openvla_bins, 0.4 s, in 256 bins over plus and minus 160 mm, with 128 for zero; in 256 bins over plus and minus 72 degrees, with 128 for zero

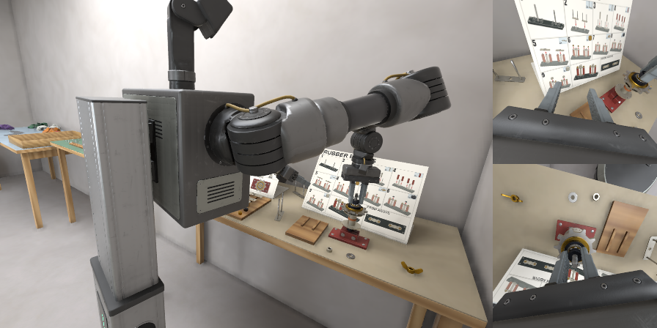R 383 126 844, -4 96 26, -99 -8 15, 23. L 238 72 1000, 83 46 32, 21 27 -94, 50. Base. Camera 488, 5 -96 -27

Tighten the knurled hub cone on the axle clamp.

128 128 128 128 129 127 80 128 128 128 128 128 128 115 128 128 128
